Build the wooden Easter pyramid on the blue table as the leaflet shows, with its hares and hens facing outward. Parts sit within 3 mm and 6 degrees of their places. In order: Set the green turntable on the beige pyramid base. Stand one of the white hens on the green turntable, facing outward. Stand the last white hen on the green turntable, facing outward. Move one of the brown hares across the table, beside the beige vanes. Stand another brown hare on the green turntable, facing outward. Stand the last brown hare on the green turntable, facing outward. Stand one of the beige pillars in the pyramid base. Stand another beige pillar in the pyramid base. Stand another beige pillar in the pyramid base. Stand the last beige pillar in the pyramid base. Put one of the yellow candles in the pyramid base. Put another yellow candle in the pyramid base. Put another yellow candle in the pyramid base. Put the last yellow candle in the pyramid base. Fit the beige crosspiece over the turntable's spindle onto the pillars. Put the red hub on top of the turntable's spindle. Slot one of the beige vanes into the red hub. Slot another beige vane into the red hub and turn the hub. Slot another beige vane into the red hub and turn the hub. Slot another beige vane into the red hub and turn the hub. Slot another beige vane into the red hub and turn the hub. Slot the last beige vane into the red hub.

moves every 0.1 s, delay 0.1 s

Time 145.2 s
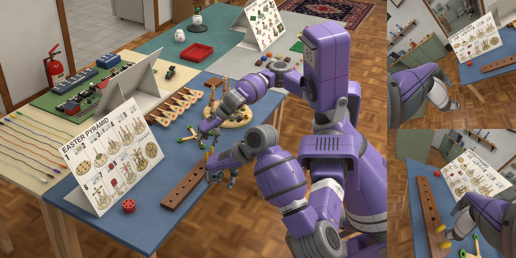C536 R515763590497600499403497477025t515519624i515575626m507544574r490540566e594713649 L519707471500600500597500474025t515481624i515425626m506457574r490460566e576704416

R498521501499499500500t500505500i500494500e499507499
R498527500e499509499
R498525500t500504500i500494500
R499520500t500504500i500494500
R499512500i500494500
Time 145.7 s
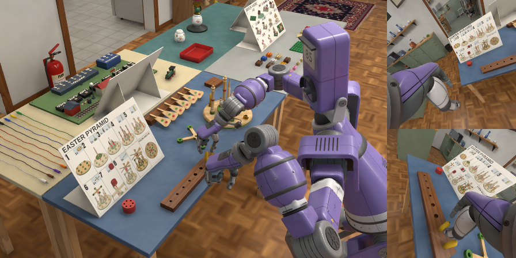C536 R514772590497600498403496476017t515524624i515568626m507544574r490540566e594716649 L519707471500600500597500474025t515481624i515425626m506457574r490460566e576704416

R500505500t499504500i500494500
Rt500504500i501494500
R500500500t500504500i501494500
Rt500504500i501494500
Rt500504500i501494500
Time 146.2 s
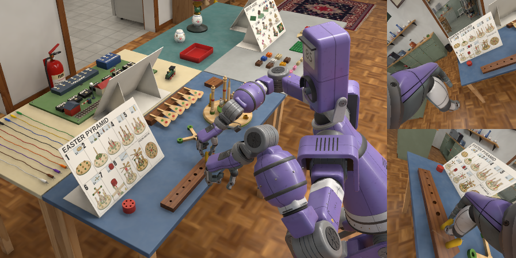C536 R514775590497600498403496476007t515530624i516559626m507544574r490540566e594718649 L519707471500600500597500474025t515481624i515425626m506457574r490460566e576704416

Rt500501500i500497499
R500499500t501505498i501494497m500500499r500500499
R500490500t501509497i501491496m500500497r500500497
R500478500i501492497
R503461503500499500500m500500497r500500497
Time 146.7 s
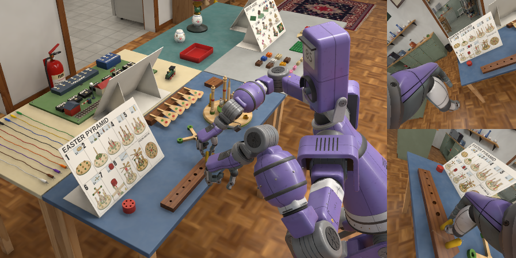C536 R514774590497600498403496476004t515531624i516556625m507544572r490540564e594717649 L519707471500600500597500474025t515481624i515425626m506457574r490460566e576704416

R507449508500497500500m500500497r500500497e512474508
R515444518500495500500m500500497e524472513
R524446527500495500500m500500497r500500497e534475515
R535458536500496500500
R541470542500496500500m500500497r500501497
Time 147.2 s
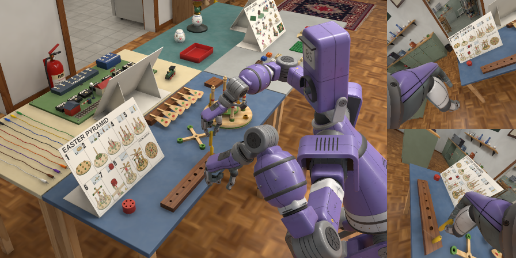C536 R520750597496600498404496471003t515531624i516556625m507544568r490540560e603706653 L519707471500600500597500474025t515481624i515425626m506457574r490460566e576704416

R546482549500496499500
R546490550500497499500m500500497r500501498
R546498552500497499500
R545503553500497499500
R542508555500497499500m500501499r500502499
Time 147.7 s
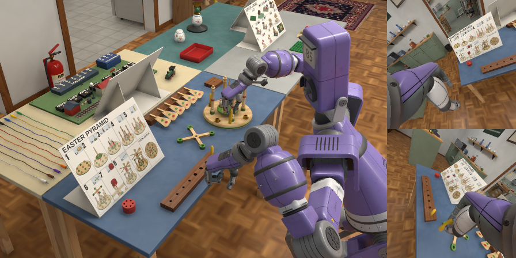C536 R542740621496600498406495465004t515531624i516556625m507544564r490542556e634706659 L519707471500600500597500474025t515481624i515425626m506457574r490460566e576704416

R539512556
R536516557500498500500e539504491
R533519560500497500500e529504492
R526523561500497500500e515503496
R517526559500497499500e502501499
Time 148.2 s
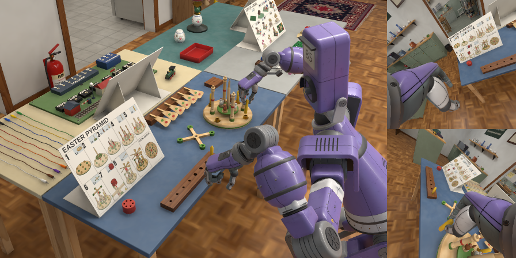C536 R562747650495600497408495461004t515531624i516556625m507545563r490544555e658708655 L519707471500600500597500474025t515481624i515425626m506457574r490460566e576705416

R507532553501497499500e490502504
R499534542
R497532527501498500500
R497525512
R499515503
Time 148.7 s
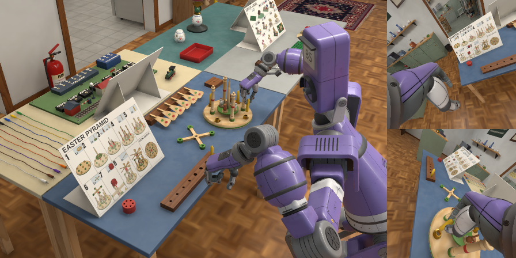C536 R565762673496600497410495457004t515531624i516556625m507545563r490544555e653709656 L519707471500600500597500474025t515481624i515425626m506457574r490460566e576704416

hold
hold
hold
R499500499501500499500
R497501499501500498500
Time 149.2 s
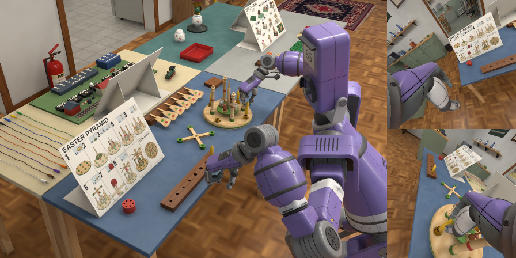C536 R565766674496600498410495457004t515531624i516556625m507545563r490544555e652709656 L519707471500600500597500474025t515481624i515425626m506457574r490460566e576704416

R496503499501499498500
R498505500
R500506500
R501506500
R500506500
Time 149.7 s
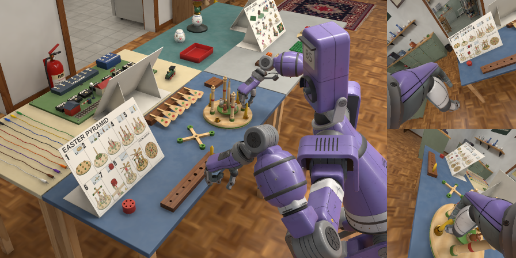C536 R564768674498600499410498456004t515531624i516556625m507545563r490544555e651709657 L519707471500600500597500474025t515481624i515425626m506457574r490460566e576704416

R500506500
R500506500
R500506500
R500504500
hold
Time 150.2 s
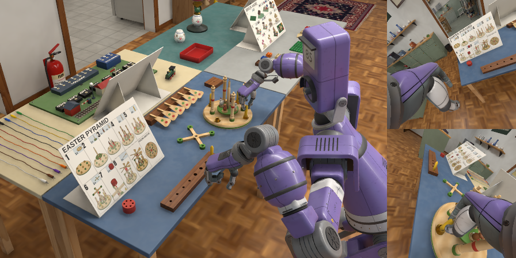C536 R564771674498600499410498456004t515531624i516556625m507545563r490544555e650710657 L519707471500600500597500474025t515481624i515425626m506457574r490460566e576704416

hold
R500500500i501493498
R500501500t500503499i500497499
Rt500499500i500500499
Ri500501500
Rt500498500i500502500
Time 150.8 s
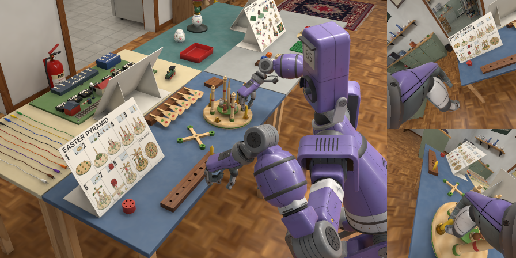C536 R564771674498600499410498456005t515530624i516556625m507545563r490544555e650710657 L519707471500600500597500474025t515481624i515425626m506457574r490460566e576704416

R500498500t500498500i500502500
R500489500t500496500i499505500m500500501
R500480500500501500500t500491500i499513500m500501504r500498505
R502480498500502500500t500489500i499515500m500498507r500497506
R504485493500504500500t500493500m499499504r500497507
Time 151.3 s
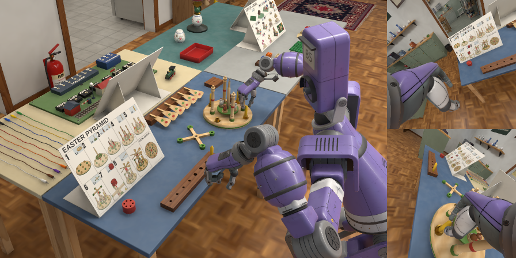C536 R564767674498600499410498456014t515525624i515564625m507545564r490543557e651709657 L519707471500600500597500474025t515481624i515425626m506457574r490460566e576704416

R506486478500508500500t500498500m499499506r500499505
R505485463500514500500m500500505r500500504
R495486450500518500500m500500504e522499493
R483489444500521500500m500500502e506501499
R470491443499522500500r500500501
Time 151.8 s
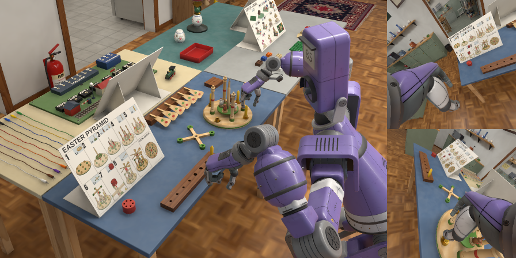C536 R566760660498600500403498474025t515519624i515575625m506544573r490540565e661708654 L520707471500600500597500474025t515481624i515425626m506457574r490460566e575704416

R463494443499523501500
R459497447499523501500
R457498448500524501500
R456500451500525501500
R456501451500526501500e414503500
